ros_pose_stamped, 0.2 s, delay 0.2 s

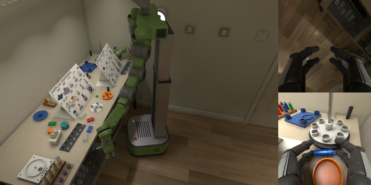R 365 -627 28, 88 3 -47, 3 -100 0, 54, tips 18 -35 146, 18 35 147, -18 38 147, -18 -38 147. L 346 664 31, 0 0 -100, 34 -94 -1, 28, tips 18 22 147, 18 -22 146, -18 -22 146, -18 22 146. Base. Camera 210 1373 1150, -7 -76 -64, -99 10 -1
right_pose: {position: {x: 0.3651, y: -0.6270, z: 0.0277}, orientation: {x: -0.857, y: -0.013, z: -0.515, w: 0.008}}
right_gripper: {position: 0.0542}
right_thumb: {thumb_x: 0.0184, thumb_y: -0.0354, thumb_z: 0.1464}
right_index: {index_x: 0.0184, index_y: 0.0348, index_z: 0.1468}
right_middle: {middle_x: -0.0184, middle_y: 0.0378, middle_z: 0.1469}
right_ring: {ring_x: -0.0184, ring_y: -0.0380, ring_z: 0.1467}
left_pose: {position: {x: 0.3461, y: 0.6635, z: 0.0313}, orientation: {x: -0.985, y: -0.170, z: 0.001, w: 0.003}}
left_gripper: {position: 0.0281}
left_thumb: {thumb_x: 0.0184, thumb_y: 0.0220, thumb_z: 0.1465}
left_index: {index_x: 0.0184, index_y: -0.0221, index_z: 0.1464}
left_middle: {middle_x: -0.0184, middle_y: -0.0221, middle_z: 0.1464}
left_ring: {ring_x: -0.0184, ring_y: 0.0221, ring_z: 0.1465}
base: {forward: 0.0000, left: 0.0000, turn_left: 0.000}

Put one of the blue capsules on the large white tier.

right_pose: {position: {x: 0.3650, y: -0.6271, z: 0.0484}, orientation: {x: -0.857, y: -0.013, z: -0.515, w: 0.008}}
right_gripper: {position: 0.0550}
right_thumb: {thumb_x: 0.0184, thumb_y: -0.0351, thumb_z: 0.1469}
right_index: {index_x: 0.0184, index_y: 0.0354, index_z: 0.1468}
right_middle: {middle_x: -0.0184, middle_y: 0.0337, middle_z: 0.1468}
right_ring: {ring_x: -0.0184, ring_y: -0.0318, ring_z: 0.1459}
left_gripper: {position: 0.0284}
left_thumb: {thumb_x: 0.0184, thumb_y: 0.0221, thumb_z: 0.1466}
left_index: {index_x: 0.0184, index_y: -0.0224, index_z: 0.1465}
left_middle: {middle_x: -0.0184, middle_y: -0.0224, middle_z: 0.1465}
left_ring: {ring_x: -0.0184, ring_y: 0.0224, ring_z: 0.1465}
base: {forward: 0.0000, left: 0.0001, turn_left: 0.000}
